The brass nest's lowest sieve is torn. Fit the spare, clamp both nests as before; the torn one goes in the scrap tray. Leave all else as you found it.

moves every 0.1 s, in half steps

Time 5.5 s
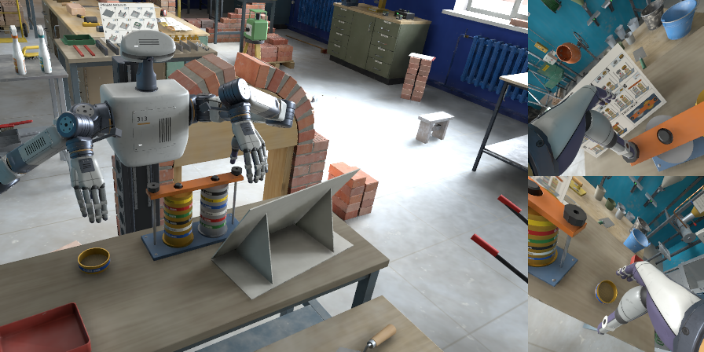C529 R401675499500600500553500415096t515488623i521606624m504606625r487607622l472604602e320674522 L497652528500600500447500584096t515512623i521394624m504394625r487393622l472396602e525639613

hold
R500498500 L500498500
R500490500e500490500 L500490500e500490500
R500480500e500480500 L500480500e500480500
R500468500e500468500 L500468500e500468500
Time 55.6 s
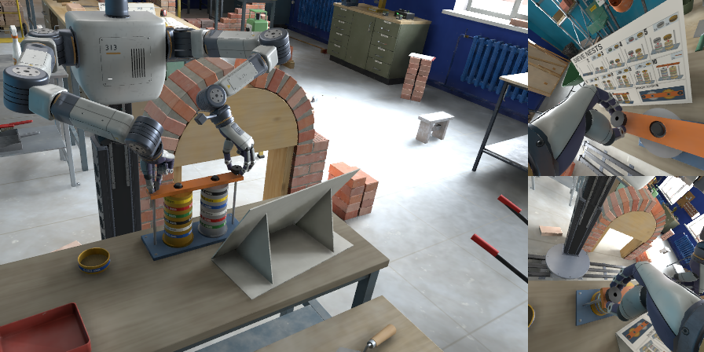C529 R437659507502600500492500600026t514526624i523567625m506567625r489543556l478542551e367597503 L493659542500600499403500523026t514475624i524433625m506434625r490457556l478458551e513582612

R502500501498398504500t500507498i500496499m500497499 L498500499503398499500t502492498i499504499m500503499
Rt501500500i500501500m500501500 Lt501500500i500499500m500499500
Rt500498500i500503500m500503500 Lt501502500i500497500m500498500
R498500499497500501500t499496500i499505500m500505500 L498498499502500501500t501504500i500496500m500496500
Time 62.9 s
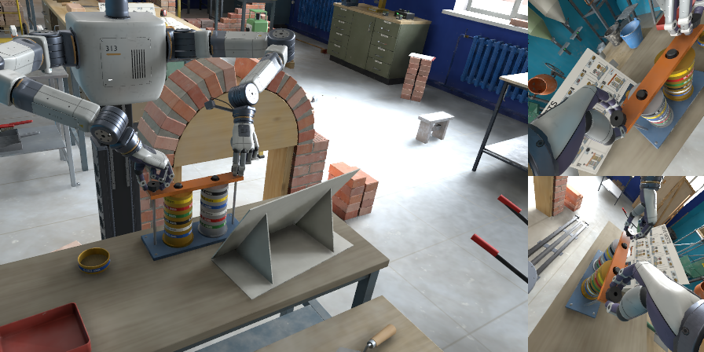C529 R438659507500600500589500546026t517526624i524567626m506567625r490542556l478541551e340590499 L493659541499600500484500599026t516475624i523433626m506434625r490457556l478459551e520587639

R500500500500384500500 L497500501501382498500
R500500500500372500500e610528514 L498500499501372498500e482510392
R500500500500368500500 L498500499500368500500
R500500500500366500500e628500534 L498500499501366498500e465512377
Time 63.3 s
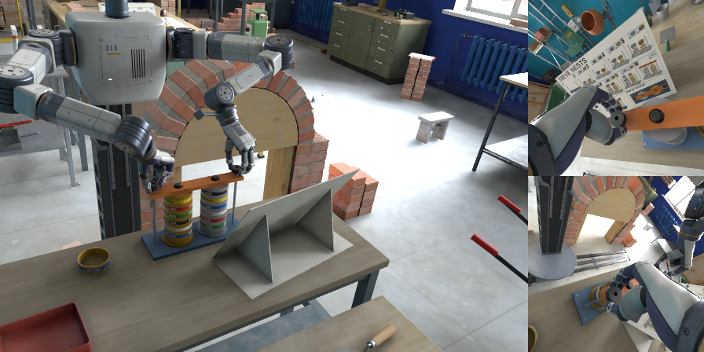C529 R438659507500600500523500597026t516526624i524567625m506567625r490542556l478541551e359597501 L493659542499600500414499551026t516475624i523434626m506435625r490457556l478459551e517589622

R500502500499366502500 L498500499501366498500
R500500500497366501500e612488544 L498500499503368499500e452500391
R500500500497366501500 L497502501503368499500e447466402
R501498498497392501500 L498498499503392499500e451446421
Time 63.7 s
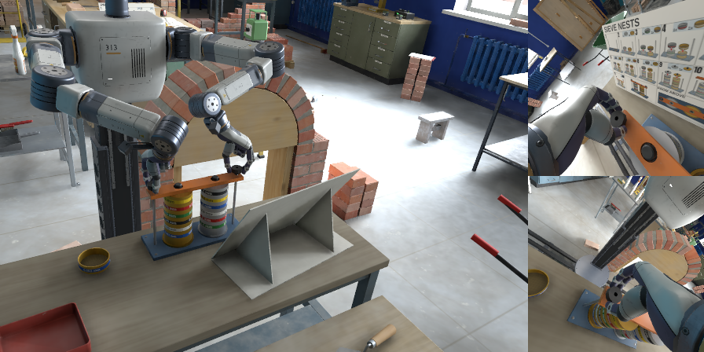C529 R438659507501600501440500580026t516526624i524566625m506567625r490542556l478541551e379596509 L493659542499600499405499468026t516475625i523434625m506435625r490457556l478459551e509589602

R501496498496440503500 L498496499503438499500
R500494500 L498494499
R500492500497496501500 L500492500
R501494498
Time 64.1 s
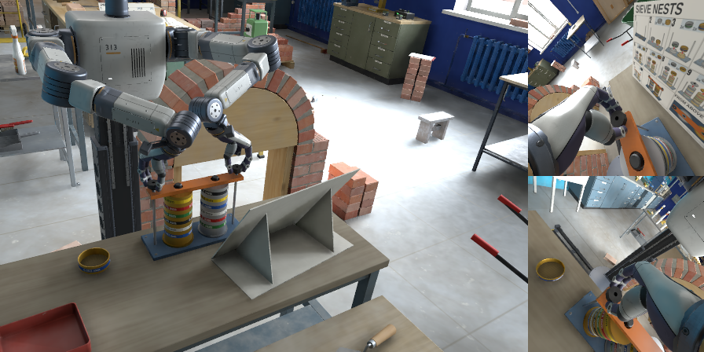C529 R438658507500600501421500562026t516526624i524566625m506567625r490542556l478541551e383595511 L493658542500600500417500444026t517475625i523434625m506435625r490457556l478459551e505585597

Lt500482495i499510497m500507498
L498500499
hold
hold
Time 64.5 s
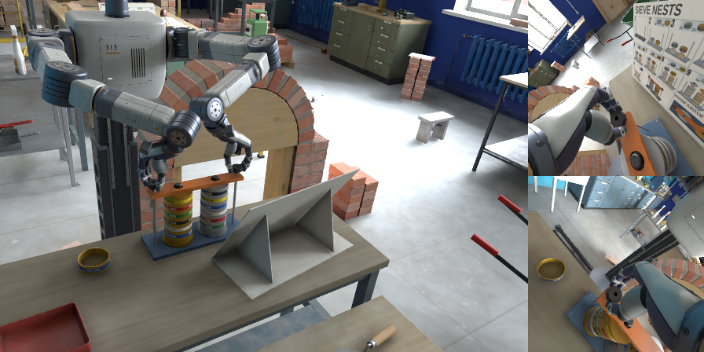C529 R438658507500600501421500562026t516526624i524566625m506567625r490542556l478541551e384594511 L493658542500600500417500444026t516475624i523434625m506435626r490457556l478459551e505584597

R496488498500504500500 L503486504500504500500e496472500
R493476497500514500500 L507476508500514500500e500452513
R479476488500546500500 L524474520500546500500e518448546
R467488480500578500500 L538488536500578500500
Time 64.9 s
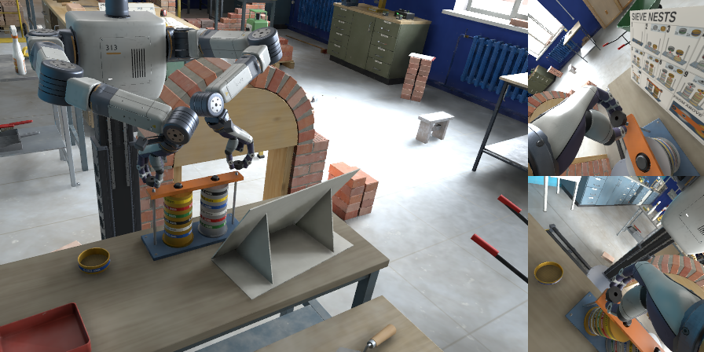C529 R437655506500600500425500566026t516526624i524566625m506567625r490542556l478541551e381593509 L494655542500600500414500449026t516475624i524434625m506435626r490457556l478459551e506578600

R457496473500598500500e401506456 L551496546500598500500
R457498473500604500500e388502456 L553500547500604500500
R457500473500606500500e377498462 L552502544500606500500
R458502476502604501500e372500471 L547508542500604500500e539524660
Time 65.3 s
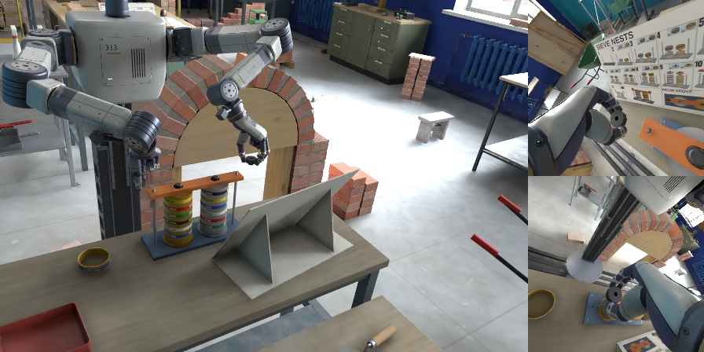C529 R429654502500600500478500597026t516526624i524566625m506567625r490542556l478541551e361594502 L503654550500600500400500509026t516475624i524434625m506435626r490457556l478459551e516575624

R460504477501604498500e370498481 L540518537498598499500e529546655
R464510478501604498500e372498490 L534534531498590499500e517564636
R467520480501600498500e382500497 L526562524498578499500e507560598
R472534480501594498500e394502505 L518590513500570500500e503558563
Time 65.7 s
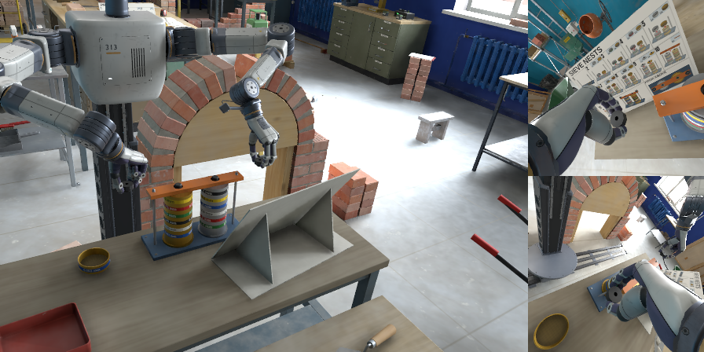C529 R422656497500600500551500586026t516526624i524566625m506567625r490542556l478541551e337593499 L511660557500600500429500570026t516475624i524434625m506435626r490457556l478459551e520584649

R478564485501588498500e414512508 L510612507500566500500e501558531
R487590490500586500500 L504622500499566502500
R494614495500586500500e464516505 L504628500499566502500e501550494
R498616499498584499500e480512504 L503622499499562502500
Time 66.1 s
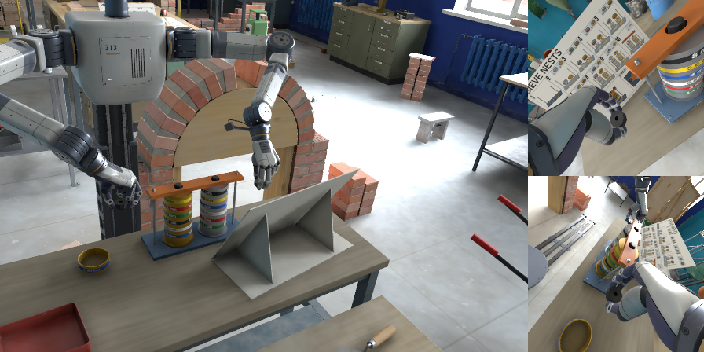C529 R419668495499600500586500550026t516526624i524566625m506567625r490542556l478541551e325596500 L512679558500600500460500592026t516475624i524434625m506435626r490457556l478459551e520594652

R500600500498570499500e497502501 L504600502500550500500e501536470
R499576502499554497500e514494498 L502572501498536499500e500526476
R500560500498542499500e527486495 L500554500499526502500e499524478
R497556501500538500500e527494495 L498548499499524502500t500483495e499516473
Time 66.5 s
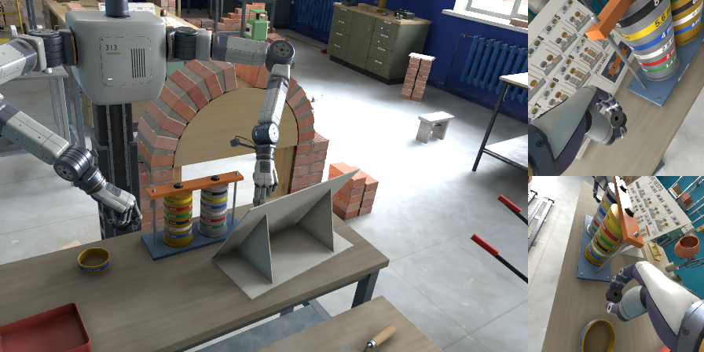C529 R419686495500600500600500509026t516526624i524566625m506567625r490542556l478541551e326595500 L512696558500600500490500600026t516475624i524434625m506435626r490457556l478459551e520599647

R499556502500538500500e514522498 L500544500500522500500e499510469
R501558503500540500500e491562505 L501536498500516500500e499506473
R502560501500542500500e479592512 L501528498500512500500
R499558497498542499500e476598518 L500524500500508500500
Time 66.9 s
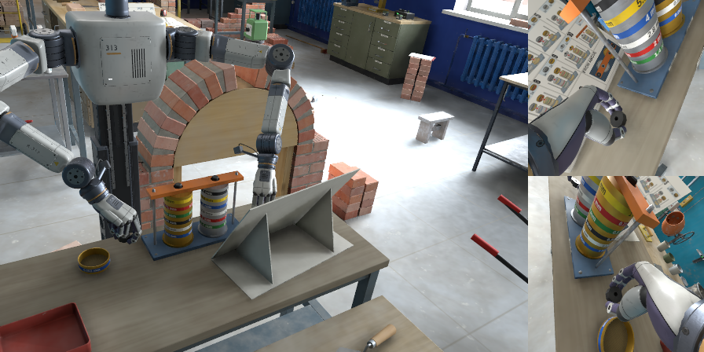C529 R419698496499600501598501481026t516526624i524566625m506567625r490542556l478541551e326604501 L512705558500600500504500600026t515475624i524434625m506435626r490457556l478459551e520601642

R498552495498536499500 L500524500
R499546497498528499500 L500526500500502500500t501487497i499507499m500506498
R501538498i498491497m500493498r500501499 L502518501t500496499i500502499m500502499
R500530500t501513497i499493498m500495498 L502510501t500501500i500499500m500499500
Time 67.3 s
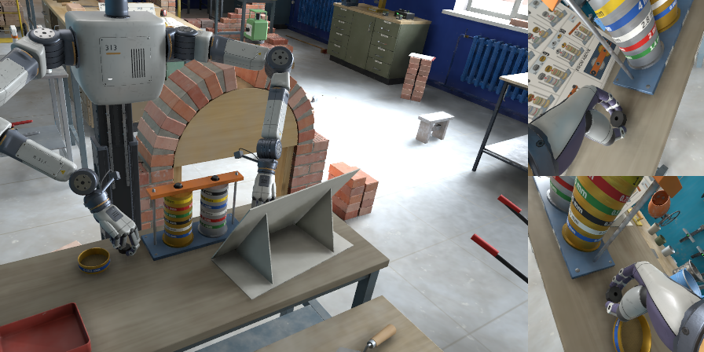C529 R418707495500600500593500463026t516526624i524566625m506567625r490542556l478541551e324617504 L512709558500600500507500600027t515476624i524434626m506434626r490457556l478459551e520602639

R500518500t500504499i500498499m500498499r499500500 Lt500503500i500497500m500497500
Rt500499500i500501500m500501500r500499500 Lt500505500i500495500m500495500
R500502500t500497500i500503500m500503500 Lt500508500i500491500m500488500r500502504l500500503
Rt500495500i500505500m500505500 Lt500505500m500491500l500501503
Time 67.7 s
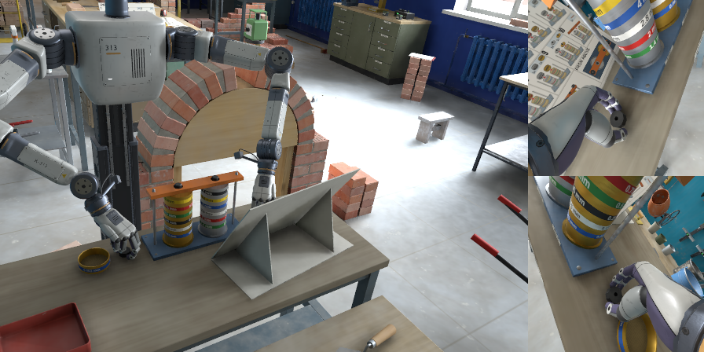C529 R418709495500600500593500463029t516524624i524568625m506568625r490542556l478541551e325618504 L512709558500600500507500600035t515480624i524429626m506430626r490457556l478459551e520602639

Rt500492500i500510500m500509500r500499502l500500503 Lt500502500i500496500m500495500r500502507l501502506
Rt500495500i500507500m500506500r500499506l500499503 Lt500499500r500501504
Rr500499505l501498506 Lm500501500r500500504l500500503
Lr500500502l500500502
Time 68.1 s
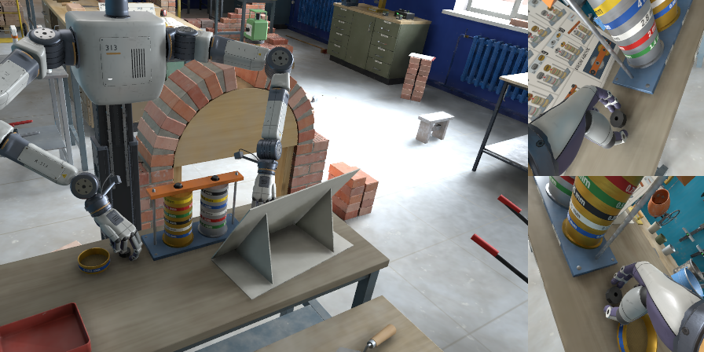C529 R419709495500600500593500463044t515518624i524577625m506577625r490541561l478540555e325619504 L512709558500600500507500600044t515483624i524424626m506423626r490459563l479460557e520602639

Rr500500502l500500503 Lr500500502l500500502
Rr500500502l500500502 Lr500500502
Rr500500502
Rr500500502 Lr500501501
Rr500500502l501500501
Lt500501500i500498500
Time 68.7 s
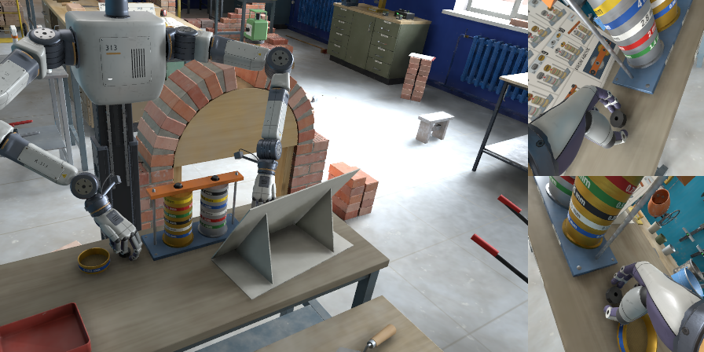C529 R418709495500600500593500463044t515517624i524577625m506577625r490541565l479539559e325619504 L512709558500600500507500600044t515483624i524424626m506424626r490460566l479461559e520602639

Rr500500502 Lt500507501i500491501m500495500r500501505l500501501
Lt500517501i499481501m499485501r499499524l502503513
Lt500524500i497479500m498476501r497473549l499491538
Lt500522497i497481497m498477499r497439548l493458546
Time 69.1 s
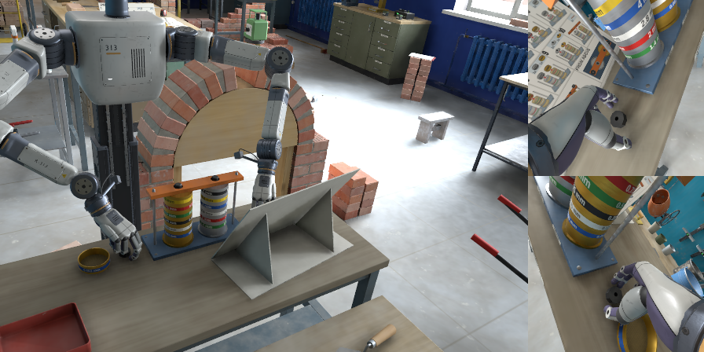C529 R418709495500600500593500463044t515517624i524577625m506577625r490541566l479539560e325619504 L512709558500600500507500600085t515503625i522401626m505405627r488448607l479460588e520602639

Lm498484498r499440528l491438528
Lt500506499r500465506l494452506
Lm500497500r500485498l499473493
Lr500493498l501489495
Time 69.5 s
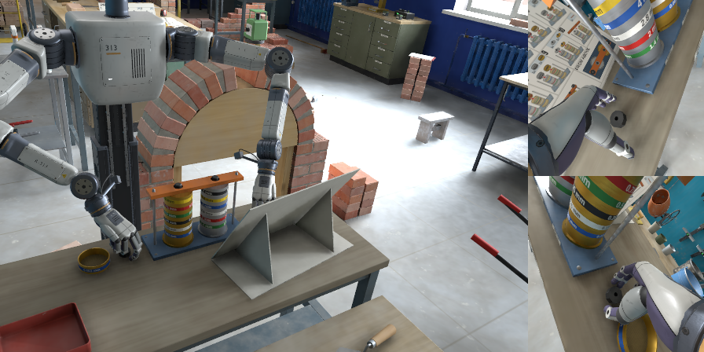C529 R418709495500600500593500463044t515517624i524577625m506577625r490541566l479539560e325619504 L512709558500600500507500600096t515512623i521399626m504394625r487397622l471400604e520602639

R500496500 L500496500t501497501i500498499m500503500r500498499l501496498
R500484500 L500484500m500503500e501496516
R500466500t500494500i499506500m500506500 L499466502t500498501e502494529
R500438500 L490438506e502488552
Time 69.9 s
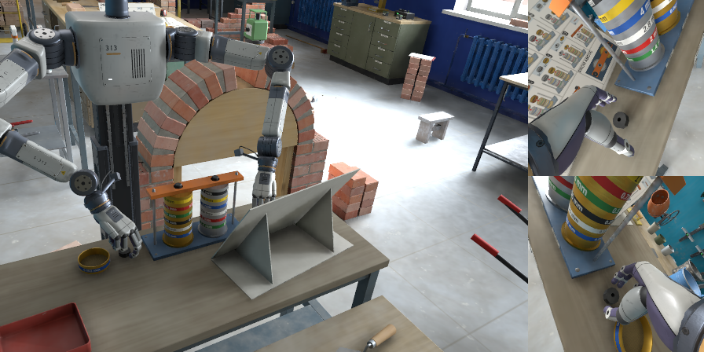C529 R418706495500600500593500463050t515515624i524580625m507580625r490541566l479539560e324617504 L512705558500600500507500600096t515510624i520401626m504396625r488396622l472398603e520602641

R500412500 L478418514e501482564
R499394502i500501500 L451422530
R499386502 L424438544
R500384500e478432496 L411458544
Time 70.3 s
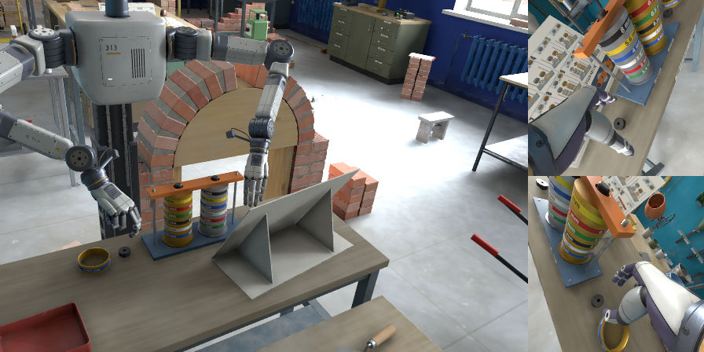C529 R418686495500600500593500463056t515512624i523582625m507582625r490541566l479539560e320607502 L502692564500600500507500600096t515510624i520401626m504396625r488396622l472398603e519600654

R500384500e481432498 L412468536497504496500
R501388498e482438500 L424482521484518482500e489528541
R502394501e483446503 L433490510470536461500e484548543
R507400503e492452503 L439498502459546450500e481558544
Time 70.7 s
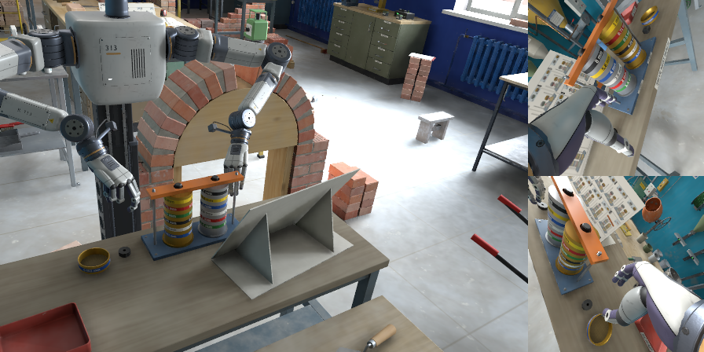C529 R418665495500600500593500463056t515511624i523582625m507582625r490541566l479539560e316595502 L488688567515598487522510597096t515510624i520401626m504396625r488396622l472398603e517604663

R515404509500502500500e504456500 L443500495455550446500
R531416519500506500500e522464495 L444502491455550446500
R554440532502520501500e554470488 L443504489456550444500
R572464545502532501500 L444506487456550444500
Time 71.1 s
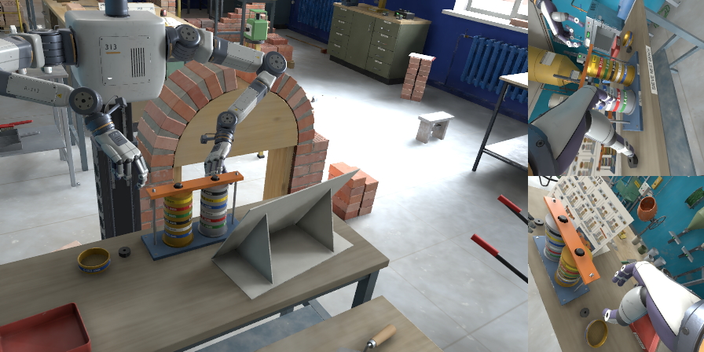C529 R425651499500600500590500456056t515511624i523582625m507582625r490541566l479539560e320588502 L478688565538579452557521580096t515510624i520401626m504396625r488396622l472398603e514614668

R581484549500536500500 L447510486456550444500e476564518
R583492550500534500500 L451508486455548446500e471564519
R581500549500532500500 L453510487457546446500
R578500550500530500500 L454510485459546447500
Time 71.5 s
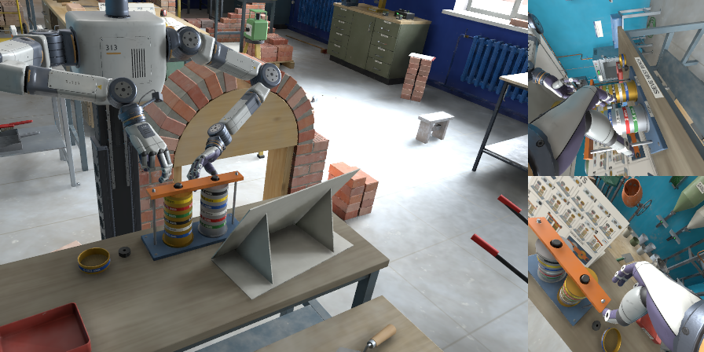C529 R440649509500600501578500437056t515511624i523582625m507582625r490541566l479539560e339586499 L469688561540547421584515552096t515510624i520401626m504396625r488396622l472398603e510625671

R578502550500530500500 L457510480460546448500e492534479
R584500551500532500500 L453512469469538459500
R593502557500536500500e636498531 L445512457478526472500
R591512556500534500500 L437518437489514486500
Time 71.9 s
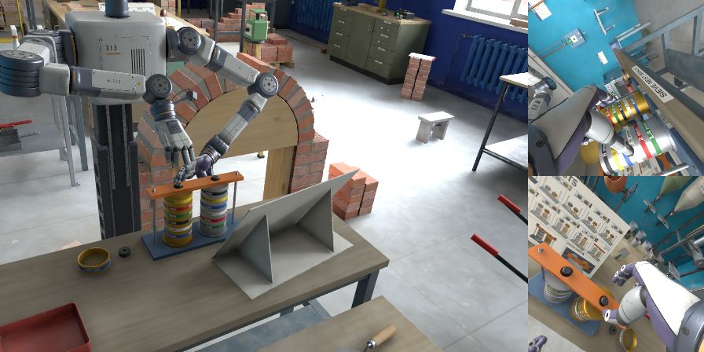C529 R457649519500600501562500422056t515511624i523582625m507582625r490541566l479539560e362587502 L459690554530522407595501531096t515510624i520401626m504396625r488396622l472398603e508633665

R578524550498530499500 L430522423
R549536532500520500500 L428524413
R521536512 L431522417
R500528500500502500500 L446518432
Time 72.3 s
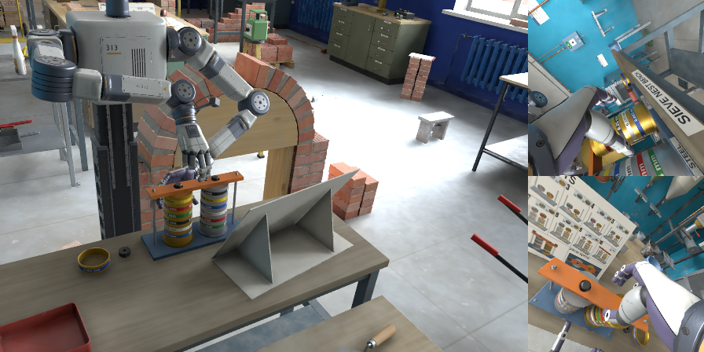C529 R465655524500600501552501415056t515511624i523582625m507582625r490541566l479539560e378591508 L446694538529520406596500529096t515510624i520401626m504396625r488396622l472398603e500648653

R496514498 L459514452
L481506475
L494502490
hold
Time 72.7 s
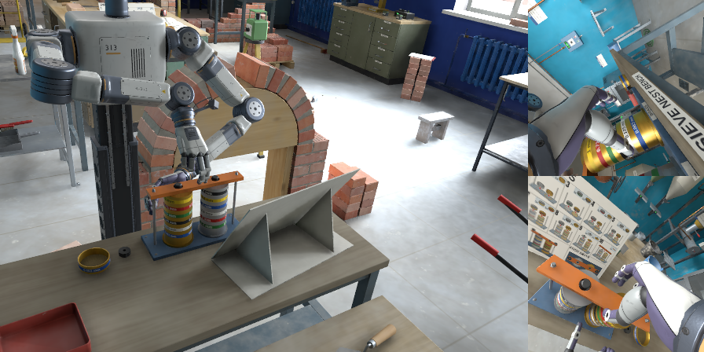C529 R465656524500600500553500415056t515511624i523582625m507582625r490541566l479539560e378592508 L442695533529521407596500529096t515510624i520401626m504396625r488396622l472398603e496653647

hold
hold
hold
R500508500 L507500490
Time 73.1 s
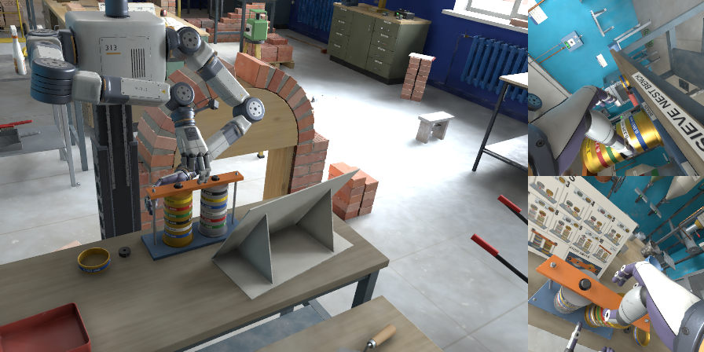C529 R465656524500600500553500415056t515511624i523582625m507582625r490541566l479539560e378592508 L442696533529521406596500529096t515510624i520401626m504396625r488396622l472398603e496653647

R502518501 L515498478
R502530501e505510503 L524498463e505496476
R500536500 L528498454e504496469
R500534500 L528500456e504496469
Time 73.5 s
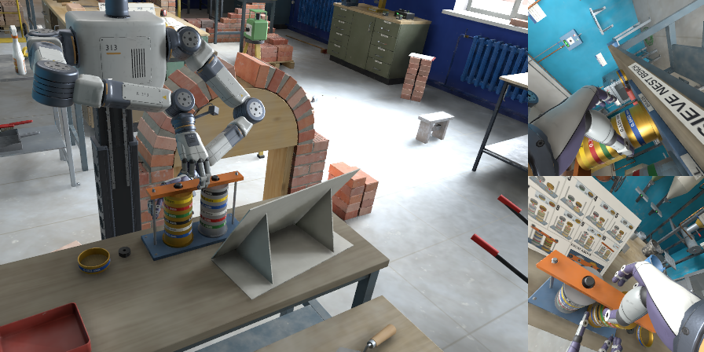C529 R465662524500600500553500415056t515511624i523582625m507582625r490541566l479539560e379594508 L447695526529521406596500529096t515510624i520401626m504396625r488396622l472398603e497653643

R498528499t500506500i500495500m500495500 L524500463
R500516500 L522500468
R500508500i500495500m500495500 L518500471
Rt500504500i500495500m500495500 L517500473
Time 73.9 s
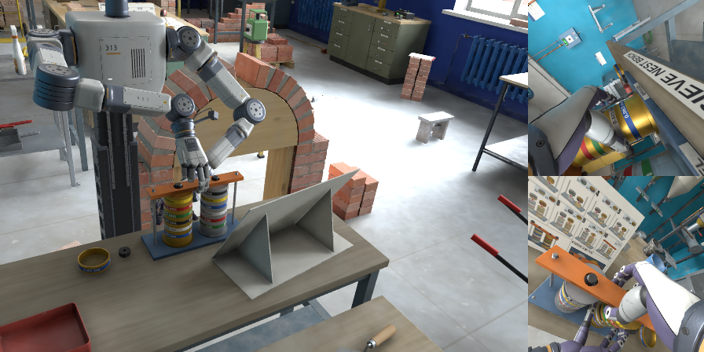C529 R465665524500600500553500415045t516517624i523577625m506577625r490541566l479539560e379596509 L451695520529521406596500529096t515510624i520401626m504396625r488396622l472398603e497652639

Rt499504500i500495500m500495500 L516500476
Ri500495500m500495500 L509500485
Rt500499500i500498500m500495500
Rt501510498i500495499m500495498r500500499l500500499 L500500500
Rt502524495i499490498m499490497r500500497l500500497
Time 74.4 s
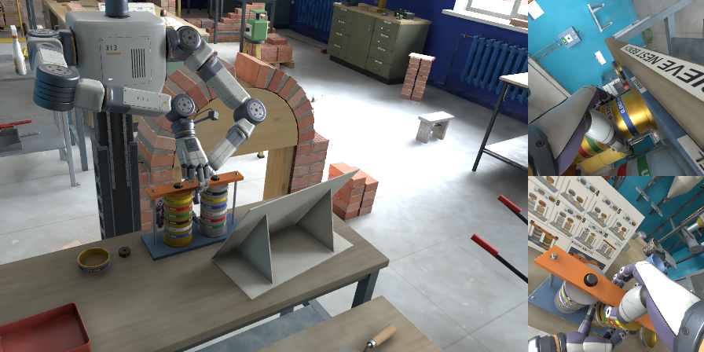C529 R465665524500600500553500415039t515518624i524573625m507572626r490541566l479539559e379596509 L452695517529521406596500529096t515510624i520401626m504396625r488396622l472398603e498651636

Rt503533490i498485496m499486495
R500498500m499486495r500500497l501500497
R500494500t503532490i498483496m500483495r500500497l501500498
R500486500m500483494l500500498
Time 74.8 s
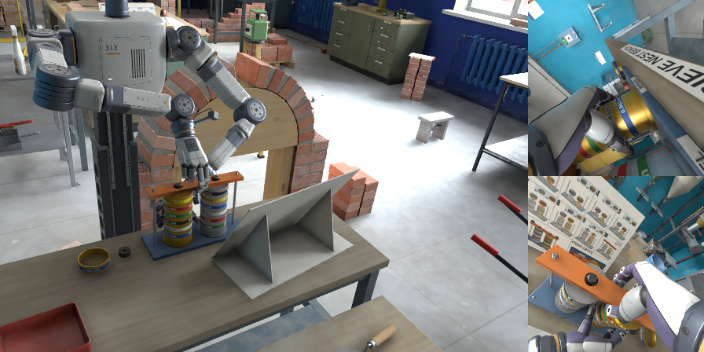C529 R465665524500600500553500415036t515521624i523572625m506572625r490540563l479539556e379596509 L452695518529521406596500529096t515510624i520401626m504396625r488396622l472398603e498651636

R500478500r500500497l500500498
R500474500 Li501496499
R500474500r499500497l500501498 Li501495498
R500480500 Li501496499
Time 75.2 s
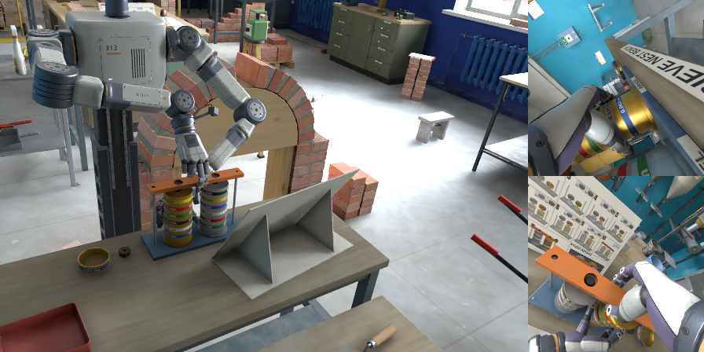C529 R465661524500600500553500415036t515521624i523572625m507572625r490540559l479540553e379594508 L453695518529521406596500529096t515509624i521399626m504396625r488396622l472398603e498651636

R500488500
Rm499484494r500501498l500501498
hold
hold
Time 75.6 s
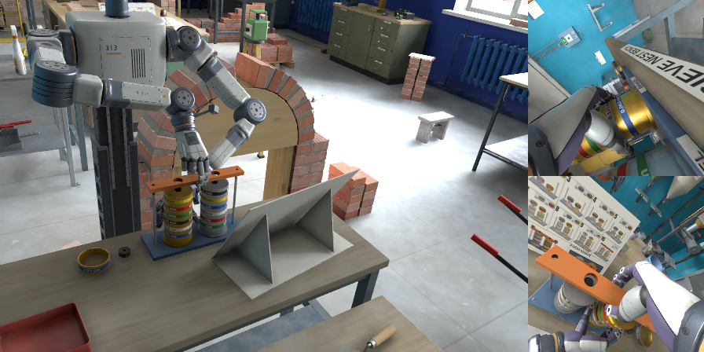C529 R465660524500600500553500415036t515521624i523572625m506572625r490541557l478541551e379594508 L453695518529521407596500529096t515510624i521396625m504396625r488396622l472398603e498651636

R499480502r500502499 Lt500493500i500504500m500505500r500504500l500501501
R499462497
R496448476 Lt500494500i500505500m500505500r500504500
R489448448e467466486 Lt500494500i500505500m500505500r500504500l500503501
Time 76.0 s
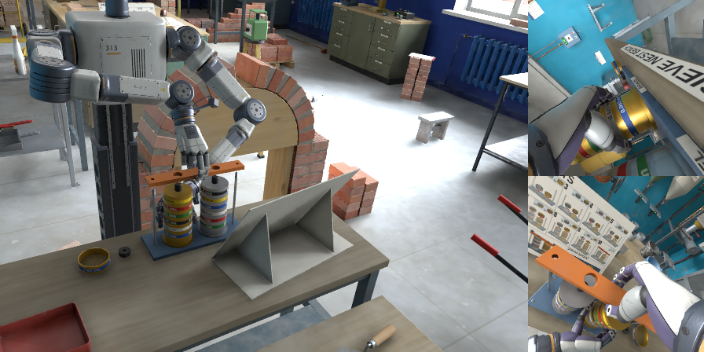C529 R465655523500600500553500415036t515521624i523572625m506572625r490543556l478541551e377591508 L453695518529521406596500529086t515502624i521401625m504401625r488400622l472399604e498651636

R480464415e454476480 Lt500493500i500506500m500505500r500504500l500503502
R478482392e444486478 L498502499t500494500i500505500m500505500r500504500
R475498380 Lt500499500i500501500m500505500r500504500l500499500
R474502377 Lm500505500r500504500l500501501
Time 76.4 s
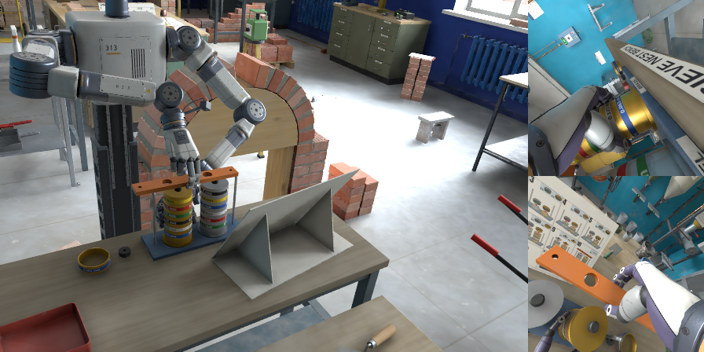C529 R461651505500600501553501415036t515521624i523572625m506572625r490543556l478541551e368588504 L452695517529521406596500529078t515500624i521406625m504407625r488405622l472401605e498651636

R473500379 Lt501485501i500507501m500502500r500506500l500509504
R475500380 Lt502470499i499514501m500504500r500505500
R477504381e468506492 Lt503460495i499519500m500507499
R476510382e478508494 Lt503462495m500508499r500504500l501501500
